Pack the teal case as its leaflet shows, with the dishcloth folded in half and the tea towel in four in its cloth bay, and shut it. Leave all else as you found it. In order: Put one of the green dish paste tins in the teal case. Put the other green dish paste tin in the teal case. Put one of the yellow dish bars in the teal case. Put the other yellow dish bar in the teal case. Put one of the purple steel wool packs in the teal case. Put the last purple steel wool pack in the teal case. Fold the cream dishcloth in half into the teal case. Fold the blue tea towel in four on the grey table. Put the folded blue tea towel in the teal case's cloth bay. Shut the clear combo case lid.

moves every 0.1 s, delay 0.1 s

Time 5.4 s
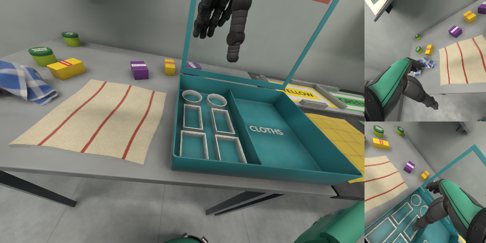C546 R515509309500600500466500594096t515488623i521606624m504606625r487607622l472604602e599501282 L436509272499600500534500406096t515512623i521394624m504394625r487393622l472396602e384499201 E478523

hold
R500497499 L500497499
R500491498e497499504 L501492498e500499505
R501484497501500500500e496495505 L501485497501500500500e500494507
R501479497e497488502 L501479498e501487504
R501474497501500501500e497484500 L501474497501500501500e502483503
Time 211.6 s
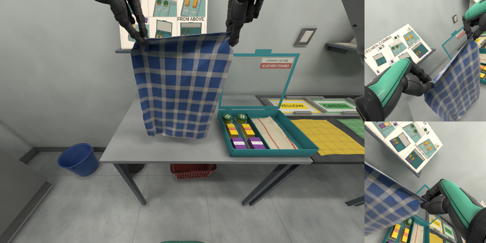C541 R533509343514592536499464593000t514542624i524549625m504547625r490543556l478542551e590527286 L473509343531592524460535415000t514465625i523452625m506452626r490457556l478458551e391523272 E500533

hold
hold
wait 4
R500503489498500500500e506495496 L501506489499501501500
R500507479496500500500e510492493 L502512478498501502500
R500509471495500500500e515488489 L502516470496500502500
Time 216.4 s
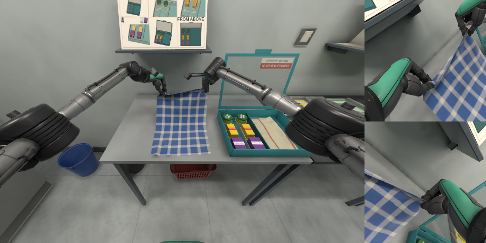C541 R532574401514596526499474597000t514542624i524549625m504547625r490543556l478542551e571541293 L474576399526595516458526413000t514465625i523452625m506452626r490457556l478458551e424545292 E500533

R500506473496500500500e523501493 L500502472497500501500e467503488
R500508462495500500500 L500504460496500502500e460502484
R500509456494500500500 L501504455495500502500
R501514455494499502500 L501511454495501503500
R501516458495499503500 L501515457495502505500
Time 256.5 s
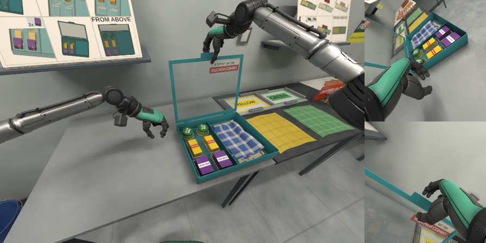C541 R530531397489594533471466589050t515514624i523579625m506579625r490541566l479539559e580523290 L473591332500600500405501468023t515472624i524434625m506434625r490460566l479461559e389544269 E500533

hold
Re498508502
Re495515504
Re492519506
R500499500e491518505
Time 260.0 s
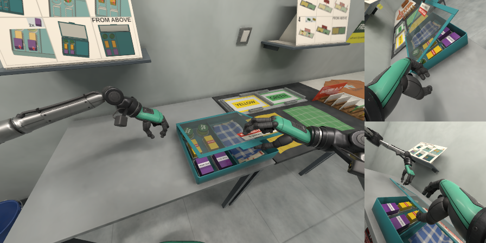C541 R558577314433572520439432541050t515514624i523579625m506579625r490541566l479539559e600591222 L473591332501600500405501468023t515472624i524434625m506434625r490460566l479461559e389544269 E500533

R503533494499493503500
R502531496499494503500
R502529497499494503500
R501525498499495503500t498501500
R500520499499496502500
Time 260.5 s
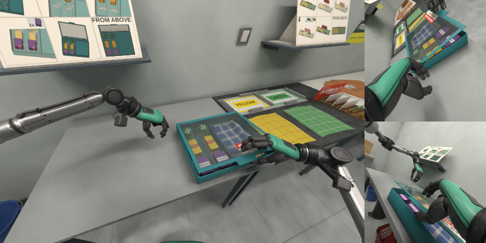C541 R560594311427568511439429535050t516515624i523579625m506579625r490541566l479539559e595595220 L473591332500600500405501468023t515472624i524434625m506434625r490460566l479461559e389544269 E500533

R500515500
R500511500t498501500
R500509500
R501508499t498502500
R502508498
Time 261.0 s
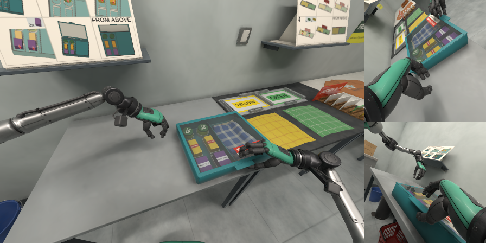C541 R560601310426567509439428534050t515514625i523579625m506579625r490541566l479539559e594596220 L473591332500600500405501468023t515472624i524434625m506434625r490460566l479461559e389544269 E500533

R504507496t500501500
R509505492t501499500
R514504489
R516502488
R513500490
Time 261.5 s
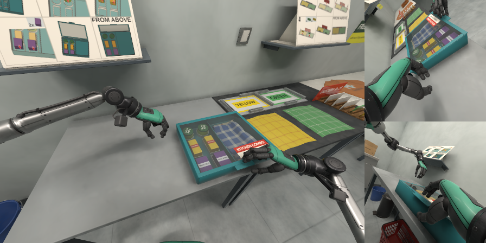C541 R565604307426567509439428534050t514514625i523579625m506579625r490541566l479539559e594595218 L473591332500600500405501468023t515472624i524434625m506434625r490460566l479461559e389544269 E500533

R507500494
hold
hold
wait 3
R499500500
hold
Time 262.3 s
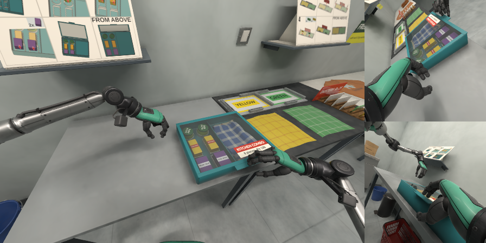C541 R567604305426567509439428534050t515514625i523579625m506579625r490541566l479539559e595595216 L473591332500600500405501468023t515472624i524434625m506434625r490460566l479461559e389544269 E500533

hold
hold
R508488495t500496500i500505500m500505500
R517477490t500495500
R524468486
R526465485
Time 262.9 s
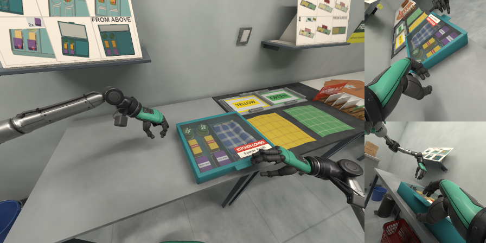C541 R570599303426567509439428534056t514511625i523583625m506583625r490541566l479539559e596593215 L473591332500600500405501468023t515472624i524434625m506434625r490460566l479461559e389544269 E500533

R523470487
R516479491
R508489496
hold
hold
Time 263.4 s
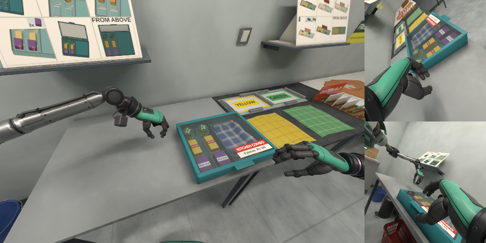C541 R580586297426567509439428534059t514510625i523584625m506584625r490541566l479539559e600590213 L473591332500600500405501468023t515472624i524434625m506434625r490460566l479461559e389544269 E500533

hold
hold
hold
hold
hold
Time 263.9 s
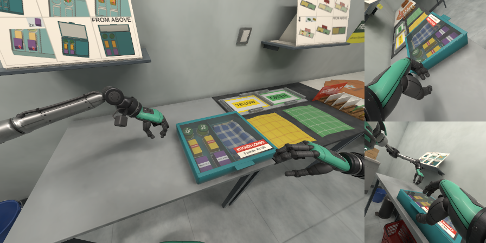C541 R580586297426567509439428534059t514510625i523584625m506584625r490541566l479539559e601590213 L473591332500600500405501468023t515472624i524434625m506434625r490460566l479461559e389544269 E500533

hold
hold
hold
hold
hold
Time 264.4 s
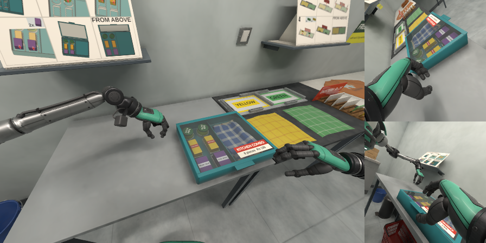C541 R580586297426567509439428534059t514510625i523584625m506584625r490541566l479539559e601590213 L473591332500600500405501468023t515472624i524434625m506434625r490460566l479461559e389544269 E500533

done
